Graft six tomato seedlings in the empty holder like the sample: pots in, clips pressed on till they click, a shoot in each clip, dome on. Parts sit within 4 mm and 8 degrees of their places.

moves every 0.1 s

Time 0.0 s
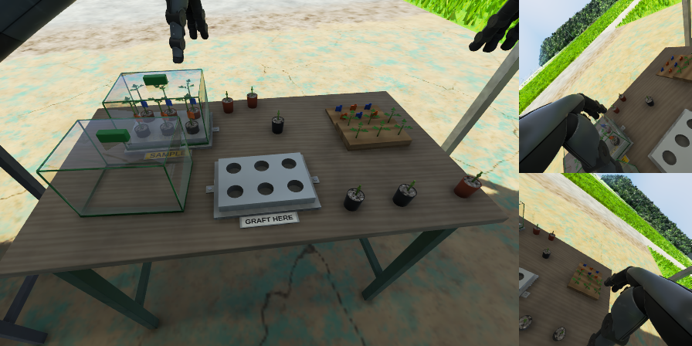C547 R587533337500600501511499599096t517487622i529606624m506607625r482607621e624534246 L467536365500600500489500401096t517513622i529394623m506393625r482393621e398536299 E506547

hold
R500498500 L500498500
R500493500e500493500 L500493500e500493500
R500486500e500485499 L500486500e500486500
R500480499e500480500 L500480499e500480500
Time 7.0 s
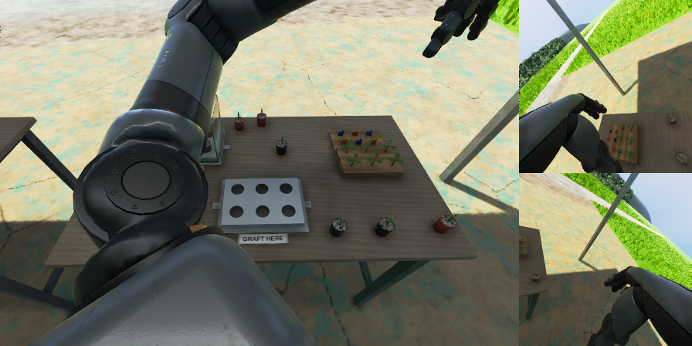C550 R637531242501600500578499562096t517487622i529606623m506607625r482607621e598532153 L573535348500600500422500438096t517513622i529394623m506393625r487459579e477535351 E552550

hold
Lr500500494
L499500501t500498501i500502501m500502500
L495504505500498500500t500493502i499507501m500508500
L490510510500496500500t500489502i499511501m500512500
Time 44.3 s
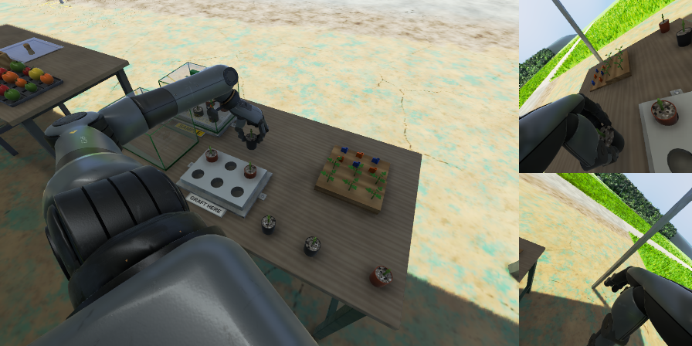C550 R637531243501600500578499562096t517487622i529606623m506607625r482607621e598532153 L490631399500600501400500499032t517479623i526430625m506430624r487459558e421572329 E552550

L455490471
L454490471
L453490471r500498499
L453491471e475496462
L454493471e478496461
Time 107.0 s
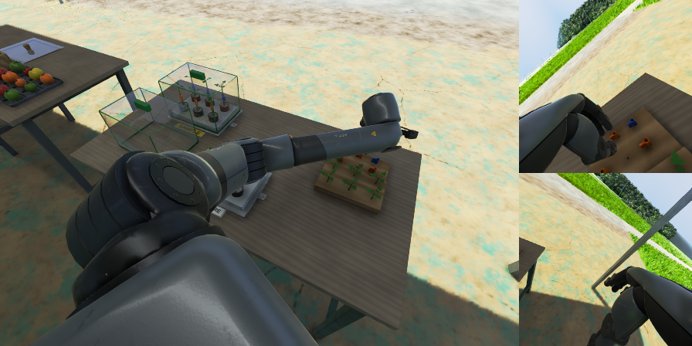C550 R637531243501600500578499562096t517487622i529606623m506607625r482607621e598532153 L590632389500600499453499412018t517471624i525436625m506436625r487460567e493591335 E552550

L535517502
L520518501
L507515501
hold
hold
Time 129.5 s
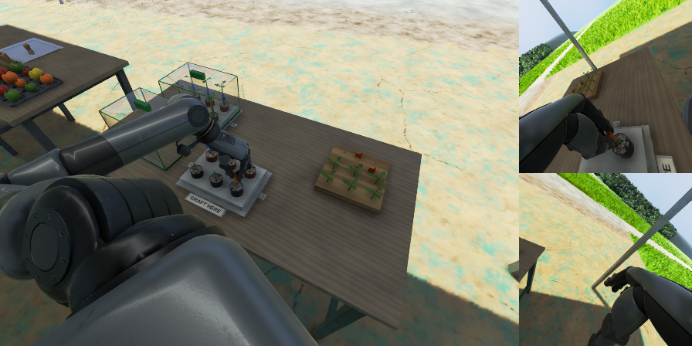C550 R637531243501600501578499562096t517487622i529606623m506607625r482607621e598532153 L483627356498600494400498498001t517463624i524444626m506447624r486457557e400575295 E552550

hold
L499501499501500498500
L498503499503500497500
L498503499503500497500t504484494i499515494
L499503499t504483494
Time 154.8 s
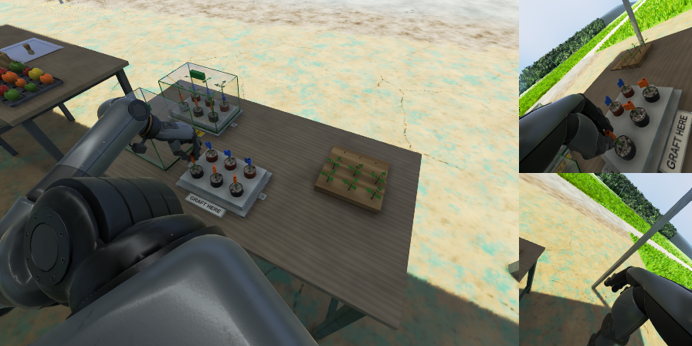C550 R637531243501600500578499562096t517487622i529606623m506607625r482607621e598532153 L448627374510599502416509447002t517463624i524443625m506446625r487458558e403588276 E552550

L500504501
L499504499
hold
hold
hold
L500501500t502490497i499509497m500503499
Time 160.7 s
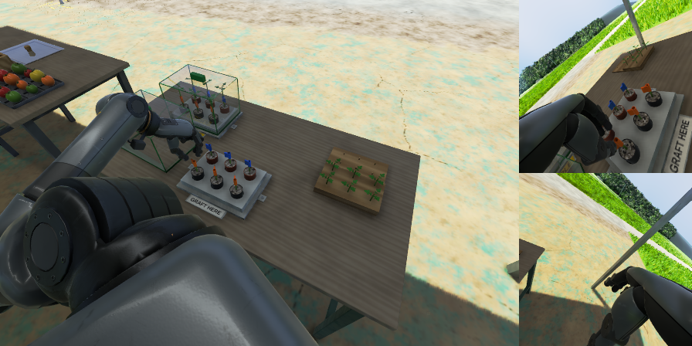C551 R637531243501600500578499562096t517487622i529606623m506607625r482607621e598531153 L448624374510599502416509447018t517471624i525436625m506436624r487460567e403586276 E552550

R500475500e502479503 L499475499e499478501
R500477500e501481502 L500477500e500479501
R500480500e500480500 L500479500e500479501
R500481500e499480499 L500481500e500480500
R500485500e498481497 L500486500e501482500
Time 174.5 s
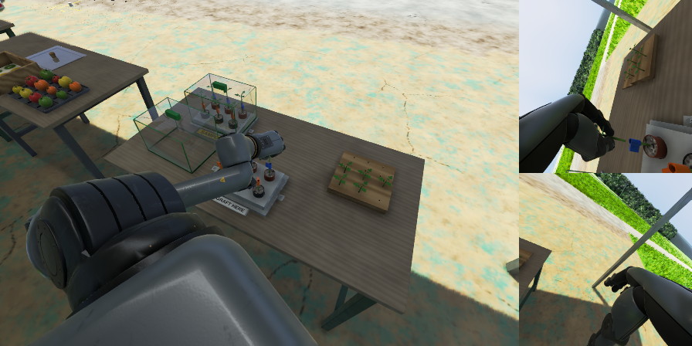C550 R637531243501600500578499562096t517487622i529606623m506607625r482607621e598532153 L508634383499584555410523462000t517464623i524448625m506456572r487460564e414596297 E552550

L504508499501500504500
L502506501
L501505503
L501505504
L501505504
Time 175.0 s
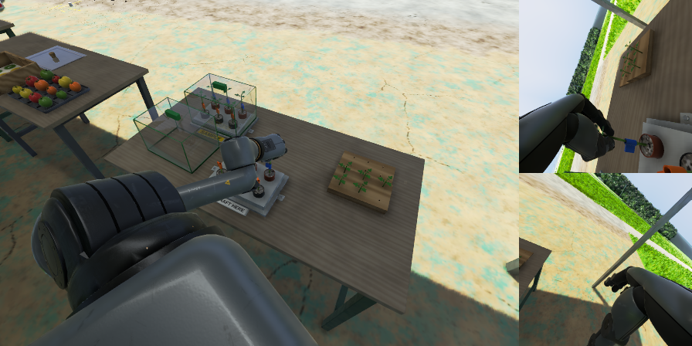C550 R637531243501600500578499562096t517487622i529606623m506607625r482607621e598532153 L509637384496583555410521462000t517464623i524448625m506456572r487460564e416598298 E552550

L500505502
L500505499
L500505498
L500505499
hold
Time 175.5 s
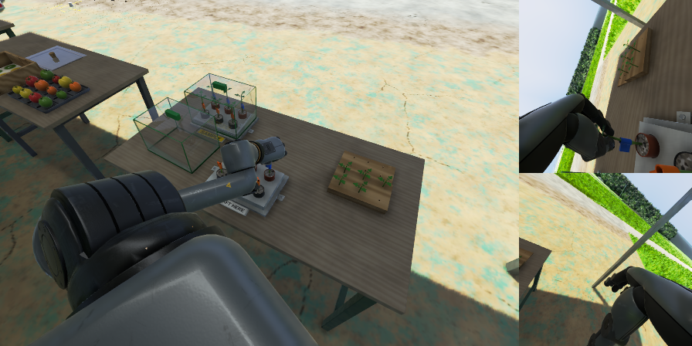C550 R637531243501600500578499562096t517487622i529606623m506607625r482607621e598532153 L509640384496583555410521462000t517464623i524448625m506456572r487460564e417599298 E552550

hold
hold
Lt500499500i500501500
Lt501500500i500501500
Lt500501500i500499500
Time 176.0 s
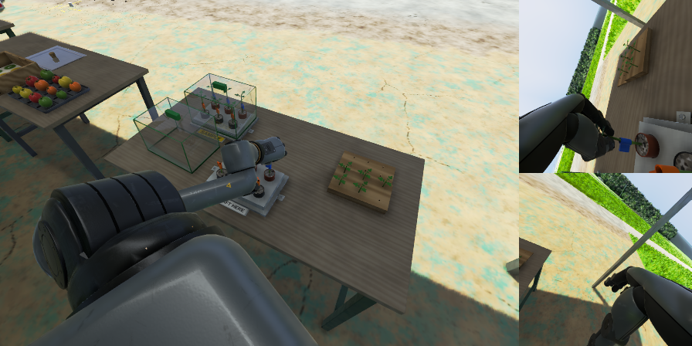C550 R637531243501600500578499562096t517487622i529606623m506607625r482607621e598532153 L509640384496583555410521462000t517465623i524448625m506456572r487460564e417599298 E552550

Lt500502500i500498500
Lt500503500i500497500
Lt500503500i500496500
Lt500508500i501489500m500500501r500500501
Lt500509500i501488500m500500502r500500502
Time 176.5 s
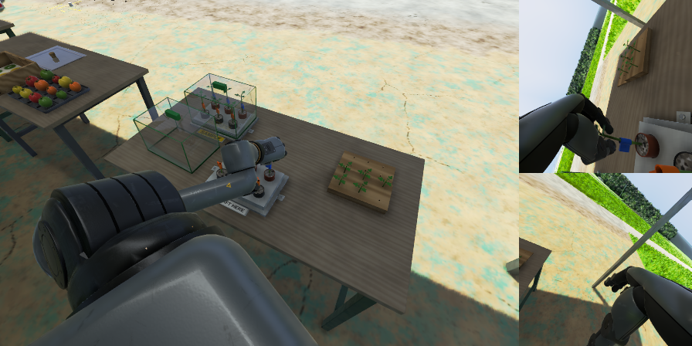C550 R637531243501600500578499562096t517487622i529606623m506607625r482607621e598532153 L509640384496583555410521462003t517469624i524443625m506456572r487460564e417599298 E552550

Lt500506500i501490500
Lm500500502
hold
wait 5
L500496497
L500489492
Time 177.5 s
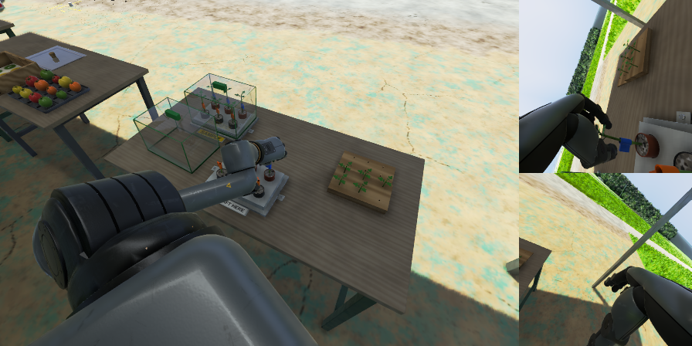C550 R637531243501600500578499562096t517487622i529606623m506607625r482607621e598532153 L509639383496583555410521462014t516475623i525433625m506456575r487460566e416599297 E552550

L501482488
L501478486
L509480487500501500500
L523486490500502500500
L537494491500502499500
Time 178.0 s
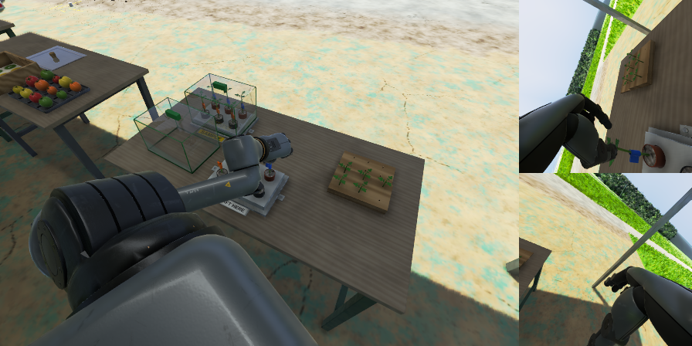C550 R637531243501600501578499562096t517487622i529606623m506607625r482607621e598532153 L514630377497583555409521463014t516475623i525433625m506456575r487460566e416598299 E552550

L547503491499503499500
L552510489499503499500
L553511488499503499500e538521516
L553510488500503498500e539519514
L553510488500504498500
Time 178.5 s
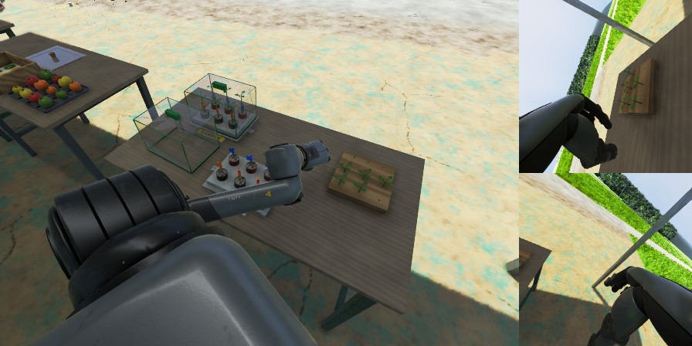C550 R637531243501600500578499562096t517487622i529606623m506607625r482607621e598532153 L541634371501584555408523468014t516475623i525433625m506456575r487460566e435609307 E552550

L553511488499504498500
L553510488499503498500
L553511488499503499500
L553511488499503499500
L549513489500503498500
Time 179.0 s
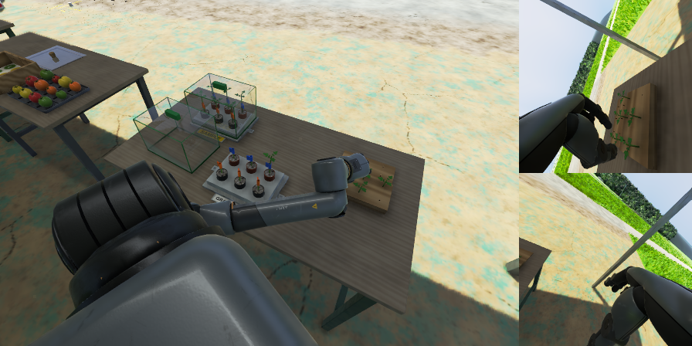C550 R637531243501600500578499562096t517487622i529606623m506607625r482607621e598532153 L570640365506585553407524473014t516475623i525433625m506456575r487460566e459615310 E552550

L542518490500503498500
L530521493500503499500
L515521497
L504516499499501499500
hold
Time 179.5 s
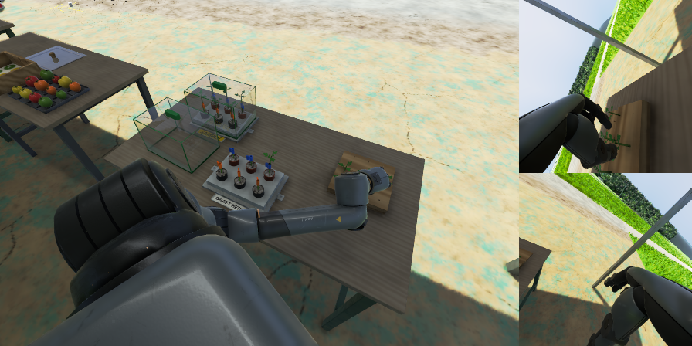C550 R637531243501600500578499562096t517487622i529606623m506607625r482607621e598532153 L584649362509584553406525476014t516475623i525433625m506456575r487460566e470617308 E552550

L499501500
hold
hold
L501505503
L501510507
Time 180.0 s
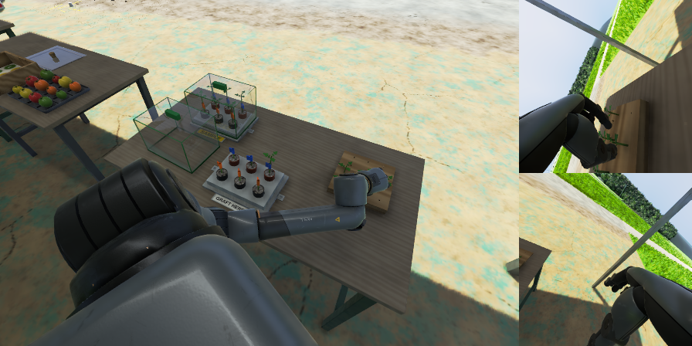C550 R637531243501600501578499562096t517487622i529606623m506607625r482607621e598532153 L584651362510585552406525476014t516475623i525433625m506456575r487460566e471617308 E552550

L501512509
L501513509
L501513509
L502513508
L502512507
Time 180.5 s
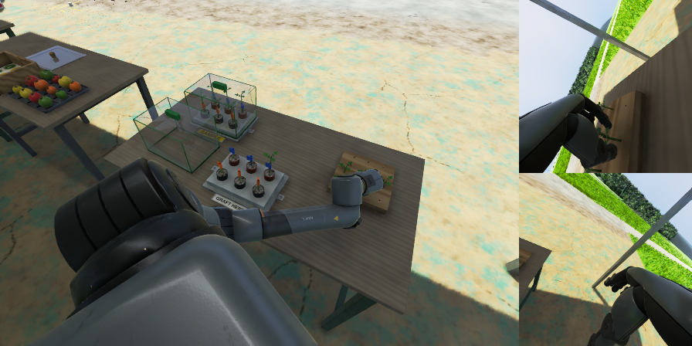C550 R637531243501600500578499562096t517487622i529606623m506607625r482607621e598532153 L585658367510585552406525476014t516475623i525433625m506456575r487460566e473617309 E552550

L501510506
L500505504
hold
hold
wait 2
Lt501497500i500503500
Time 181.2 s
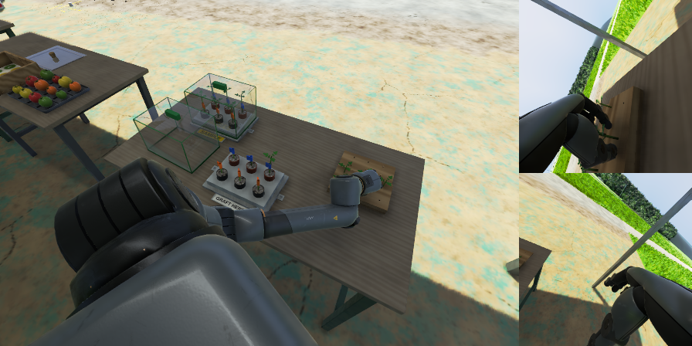C550 R637531243501600500578499562096t517487622i529606623m506607625r482607621e598532153 L585660368510585552406525476014t516475623i525433625m506456575r487460566e474617309 E552550

Lt500495500i499506500
Lt500495500
Lt500496500i500506500
Lt500496500i499506500
Lt500496500i499506500
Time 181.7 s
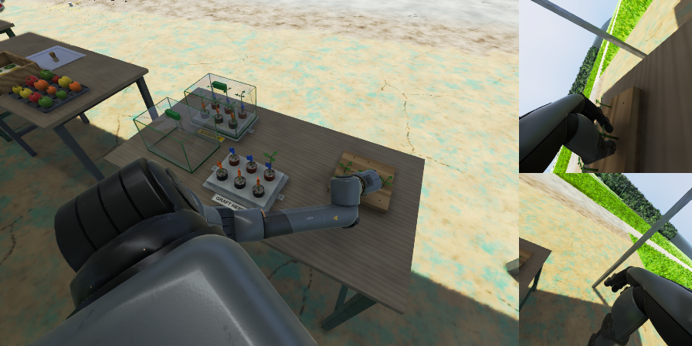C550 R637531243501600500578499562096t517487622i529606623m506607625r482607621e598532153 L585660368510585552406525476003t517468624i524442625m506456575r487460566e474617309 E552550

Lt500496500i499506500
Lt500496500i499507500
Lt500496500
Lt500496500
Lt500499500i500503499
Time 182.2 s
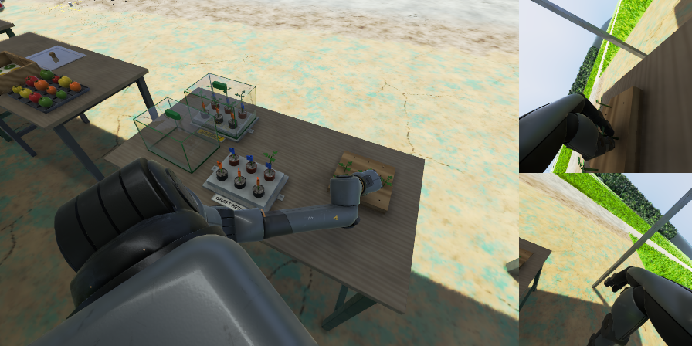C550 R637531243501600500578499562096t517487622i529606623m506607625r482607621e598532153 L585660368510585552406525476000t517464624i524448625m506456575r487460566e474617309 E552550

Lm500500499r500500499
Lt501499499m500500498
Lr500500498
hold
Lm500500499
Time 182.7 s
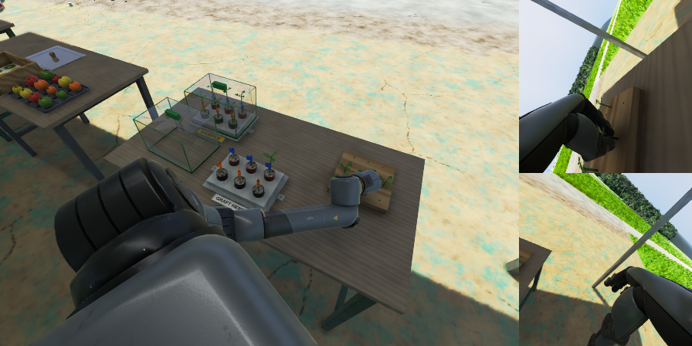C550 R637531243501600500578499562096t517487622i529606623m506607625r482607621e598532153 L585660368510585552406525476000t517465623i524448625m506456572r487460564e474617309 E552550

hold
hold
L500494500
L500487500
L499482500
L498480500
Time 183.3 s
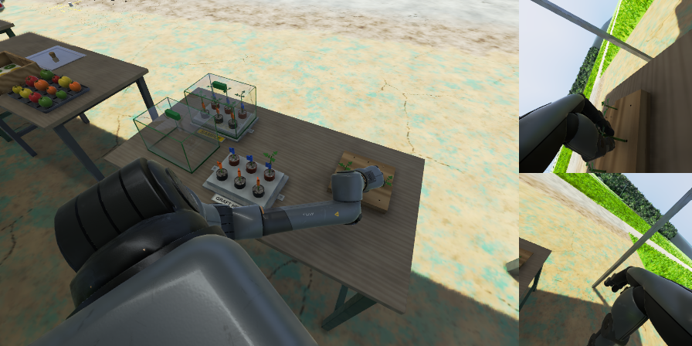C550 R637531243501600500578499562096t517487622i529606623m506607625r482607621e598532153 L585655368510585552406526476000t517465623i524448625m506456572r487460564e473616310 E552550

L495475501500499500500
L489469503500498500500
L476468506500496500500e479496508
L463470509500493500500e472496505
L455474511500492500500
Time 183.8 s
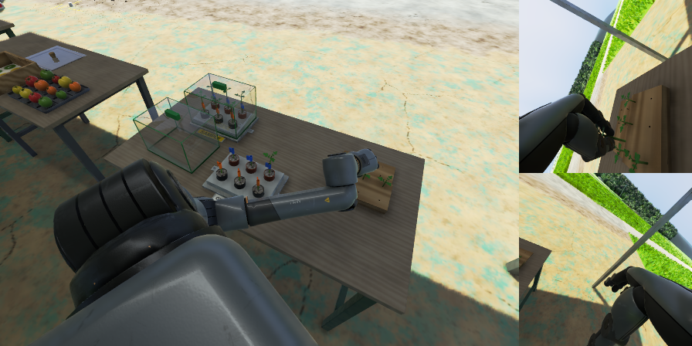C550 R637531243500600500578499562096t517487622i529606623m506607625r482607621e598532153 L575640371507585553408526470000t517465623i524448625m506456572r487460564e464615313 E552550

L451479512500491500500
L449484513500491501500
L449485513500491501500
L449485513500492500500
L449485513500492500500
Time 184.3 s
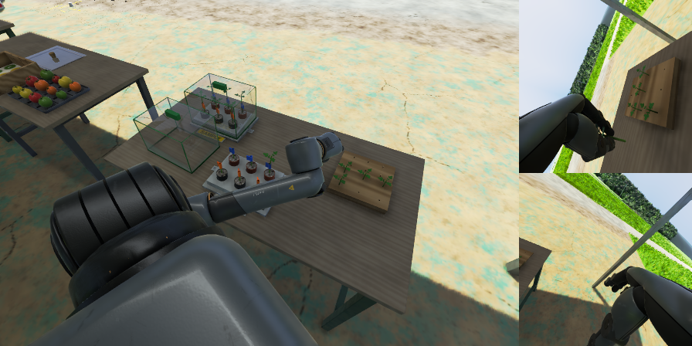C550 R637531243501600500578499562096t517487622i529606623m506607625r482607621e598532153 L545630378498585553414526456000t517465623i524448625m506456572r487460564e445612310 E552550

L449485513500492501500
L449486513500491501500
L449486513501491500500
L449485513501492500500
L449486513500492501500
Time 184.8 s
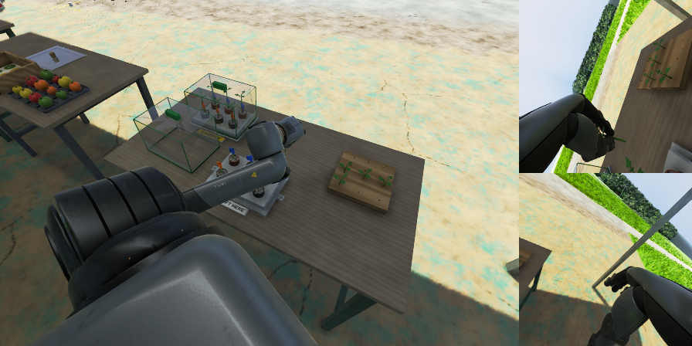C550 R637531243501600500578499562096t517487622i529606623m506607625r482607621e598532153 L517622385490585552422526443000t517465623i524448625m506456572r487460564e429607303 E552550

L449488513500491501500
L450497512500490500500e478490483
L452508512500490500500e483493480
L463522509500493501500
L477533506500496501500
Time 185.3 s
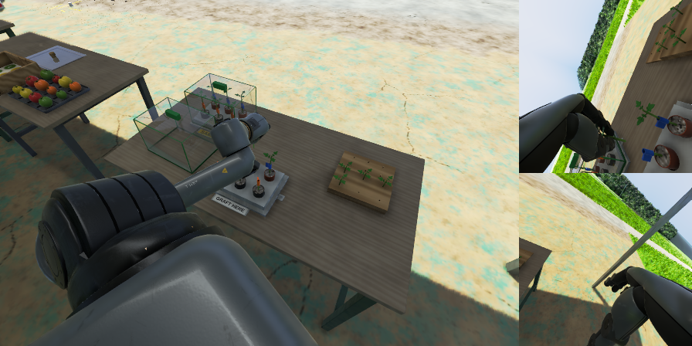C550 R637531243501600501578499562096t517487622i529606623m506607625r482607621e598532153 L495624391483585550431526433000t517465623i524448625m506456572r487460564e419603294 E552550

L489532503500497500500
L497523501
L500512500
hold
hold
hold
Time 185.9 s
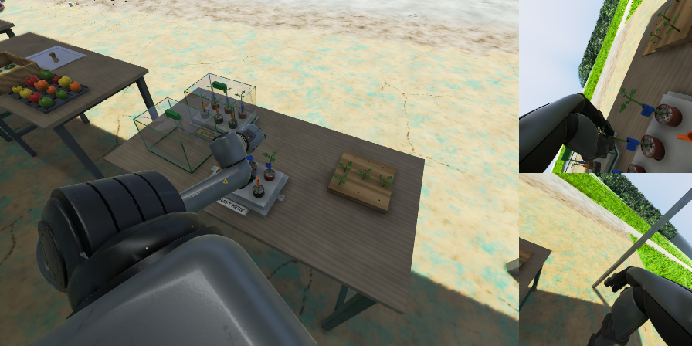C550 R637531243501600500578499562096t517487622i529606623m506607625r482607621e598532153 L492635392482585550432526431000t517465623i524448625m506456572r487460564e420605289 E552550

hold
hold
hold
L501499500
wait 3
L500501501500500498500
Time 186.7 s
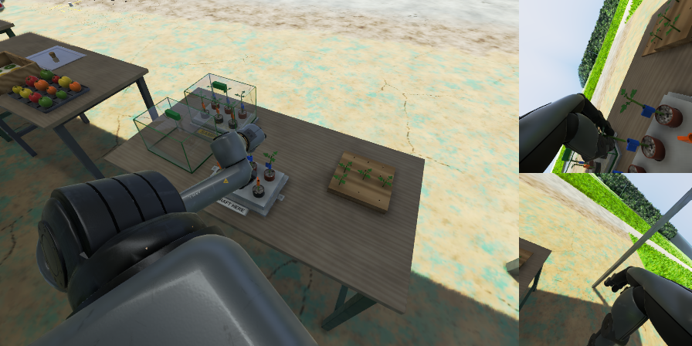C550 R637531243501600500578499562096t517487622i529606623m506607625r482607621e598532153 L492634392482585550432526431000t517465623i524448625m506456572r487460564e420605289 E552550

L499501501499500497500
L499502501498500497500
L500502501499500497500
L500503503
L499504504500500499500
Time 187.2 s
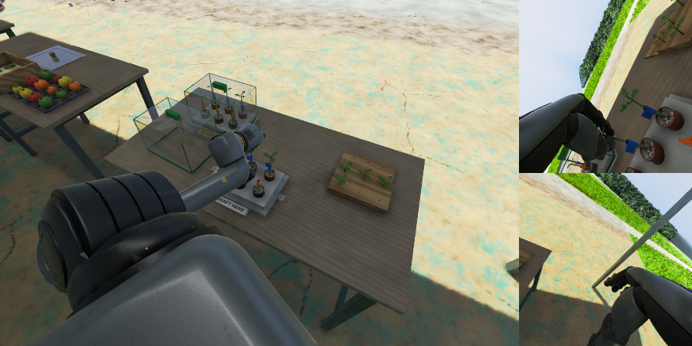C550 R637531243501600500578499562096t517487622i529606623m506607625r482607621e598532153 L492636393486586548434528430000t517465623i524448625m506456572r487460564e420606289 E552550

L500505504
L500505503
L500505501
L500506500
L500506499
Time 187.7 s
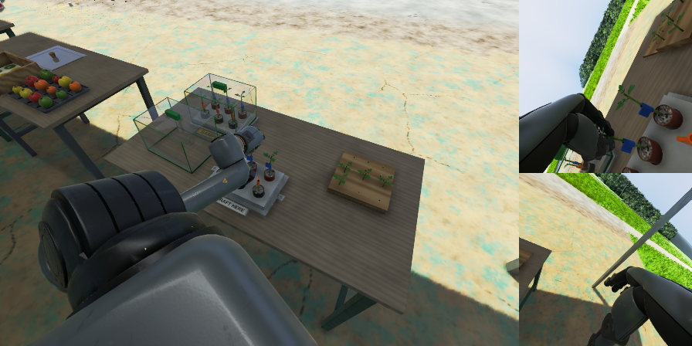C550 R637531243501600500578499562096t517487622i529606623m506607625r482607621e598532153 L492638394486586548434528431000t517465623i524448625m506456572r487460564e421606289 E552550

L500504499
L500502499
hold
hold
hold
Lt500499500i500501500
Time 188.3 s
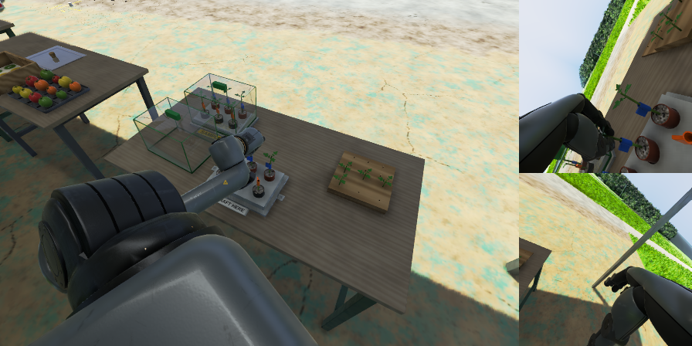C550 R637531243501600500578499562096t517487622i529606623m506607625r482607621e598532153 L492640393486586548434528431000t517465623i524448625m506456572r487460564e422607288 E552550

Lt499500500i500501500
Lt500501500i500499500
Lt500502500i500498500
Lt501503500i501494501
Lt501503500i501494500
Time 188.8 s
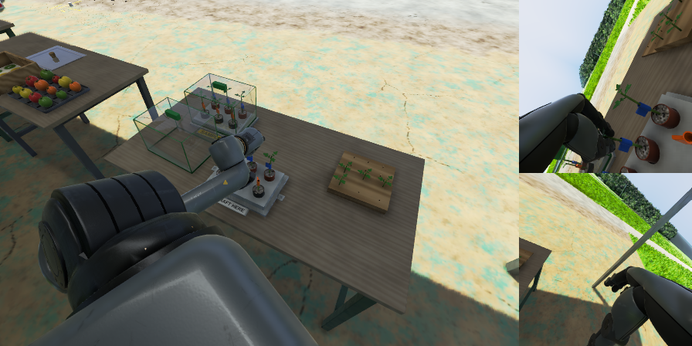C550 R637531243501600500578499562096t517487622i529606623m506607625r482607621e598532153 L492640393486586548434528431000t516467624i524449625m506456572r487460564e422607288 E552550

Lt501509500i502484501m500500501r500500501
Lt500509500i502484500m500500502r500500502
Lt500506500i501489499
Lt500501500m500500502
Lt500499500r500500501
